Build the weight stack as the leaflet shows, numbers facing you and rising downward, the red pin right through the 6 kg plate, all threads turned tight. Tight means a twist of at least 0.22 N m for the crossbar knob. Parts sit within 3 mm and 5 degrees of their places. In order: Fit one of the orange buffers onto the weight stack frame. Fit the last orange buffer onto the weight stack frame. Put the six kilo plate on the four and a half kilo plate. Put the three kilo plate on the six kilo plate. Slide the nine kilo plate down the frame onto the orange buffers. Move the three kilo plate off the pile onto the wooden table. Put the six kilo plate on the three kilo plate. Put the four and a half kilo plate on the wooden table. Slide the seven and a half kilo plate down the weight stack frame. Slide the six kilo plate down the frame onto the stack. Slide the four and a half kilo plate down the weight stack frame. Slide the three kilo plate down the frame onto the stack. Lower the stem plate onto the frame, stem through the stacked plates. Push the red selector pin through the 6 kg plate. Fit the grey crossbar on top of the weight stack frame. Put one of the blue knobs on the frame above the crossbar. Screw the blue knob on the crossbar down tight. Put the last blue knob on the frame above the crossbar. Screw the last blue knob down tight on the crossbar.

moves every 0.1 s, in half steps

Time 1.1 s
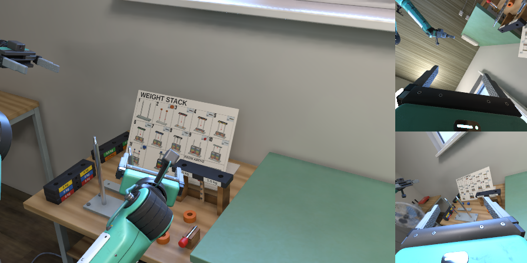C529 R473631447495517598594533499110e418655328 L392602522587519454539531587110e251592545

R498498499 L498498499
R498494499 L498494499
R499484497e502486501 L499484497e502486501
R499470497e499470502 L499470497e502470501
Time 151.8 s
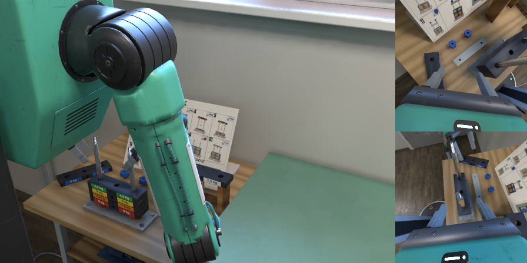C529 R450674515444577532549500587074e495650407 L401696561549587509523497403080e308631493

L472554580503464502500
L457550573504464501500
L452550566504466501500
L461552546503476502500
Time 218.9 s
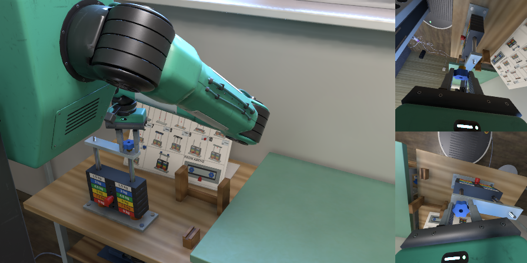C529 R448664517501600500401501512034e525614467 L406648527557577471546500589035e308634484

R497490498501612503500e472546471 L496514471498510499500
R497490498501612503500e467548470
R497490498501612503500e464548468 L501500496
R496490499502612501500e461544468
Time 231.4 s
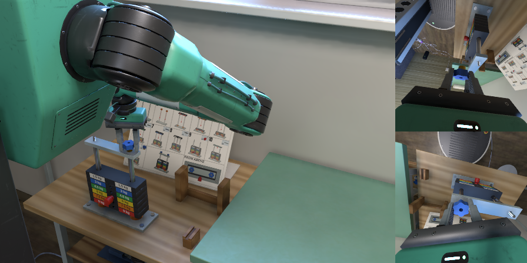C529 R448664517501600500401501512034e527610470 L405650524556577468550500587035e307633482

R497496498500610500500e478544473
R497496498499612502500
R497494498499612502500
R496494499502610501500e467546470
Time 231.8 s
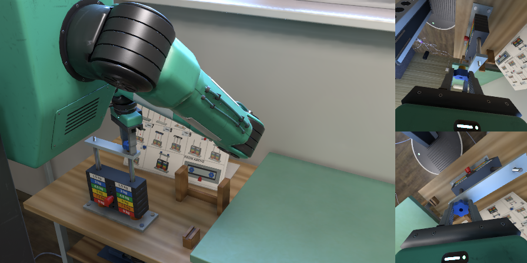C529 R448664517501600499451501587034e522621463 L405650524556577468550500587035e307633482

R496494499502612501500
R496494499501606503500
R496494499502566501500e475526483
R496494499502522501500
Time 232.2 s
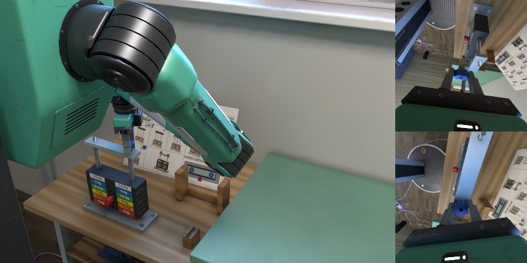C529 R448664517500600499509501600034e515629457 L405650524556577468550500587035e307633482

hold
hold
R496494499502452501513
R496494499500406500500
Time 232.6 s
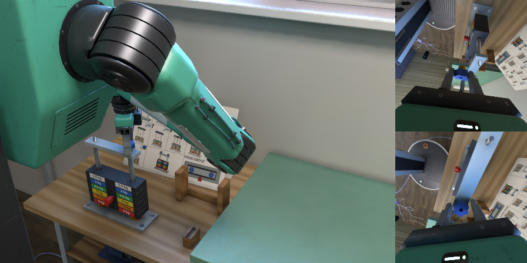C529 R447663517500600500486500599047e516628458 L405650524556577468550500587035e307633482

R498498499500390500500e539448539
R502500497500390500500
R503498495500390500500
R501498496500388500500
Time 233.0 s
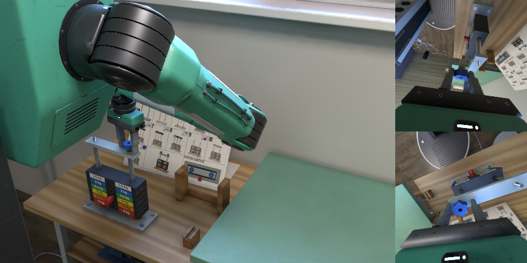C529 R447663517501600500418501557047e523617466 L405650524556577468550500587035e307633482

R501498496500388500500e525448534
R501498496500396500500
R501498498499436502500
R501498498499476502500
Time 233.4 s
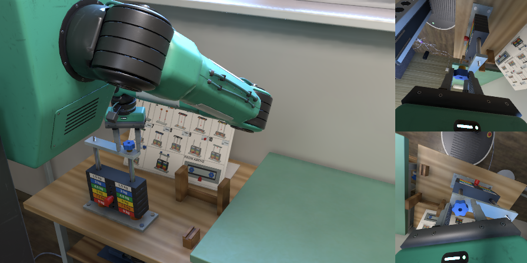C529 R447663517500600500400500501047e528608471 L405650524556577468550500587035e307633482

R502498497500496500500
hold
hold
hold
R499498497500546500460
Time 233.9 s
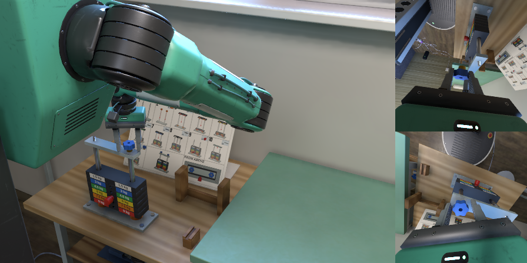C529 R447663517501600500400501500047e528608471 L405650524556577468550500587035e307633482

R499498497500592500460
R499498497500610500460e479546471
R497498498502612501490
R497498498502612501490
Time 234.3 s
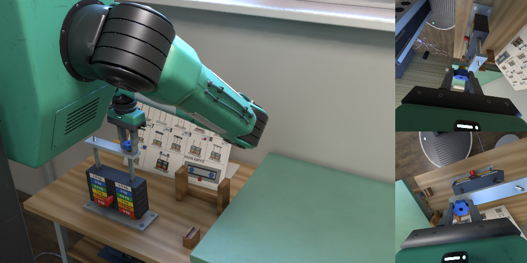C529 R448663517501600499427501568035e523618465 L405650524556577468550500587035e307633482

R497498498502612501490e470546470
R496498499502612501500
R496496499502604501500
R496496499502566501500
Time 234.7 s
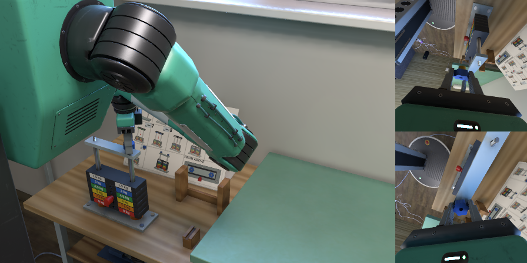C529 R448664517501600499499501600035e516628458 L405650524556577468550500587035e307633482

hold
hold
hold
R496496499502452501513e521476519
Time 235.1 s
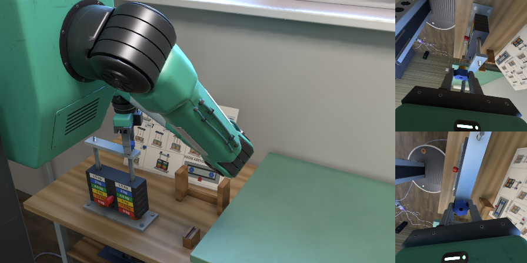C529 R448664517501600499510501600035e515629457 L405650524556577468550500587035e307633483

R496498499502406501500
R498498499500388500500
R502498497500388500500e536448537
R503498495500390500500
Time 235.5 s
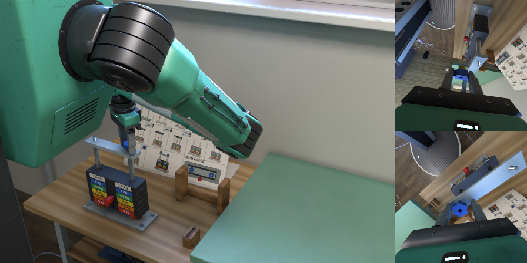C529 R447663517501600499447501585048e522619464 L405650524556577468550500587035e307633482

R503498495500390500500
R499498497500388500500
R499498497500388500500e522448532
R501500498500390500500
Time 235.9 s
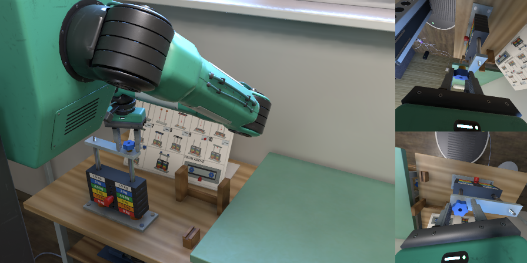C529 R447663517501600500402501518048e527609471 L405650524556577468550500587035e307633482

R502498497500388500500
R502498497500388500500
R502498497500388500500e511452527
R501498496500388500500
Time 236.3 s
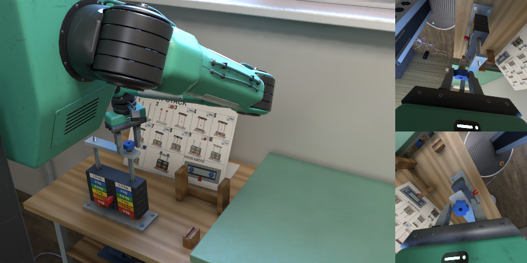C529 R447664517501600501427501431048e530599477 L405650524556577468550500587035e307633482

R499498497500388500500
R499498497500388500500
R502498497500390500500e500454524
R502498497500390500500
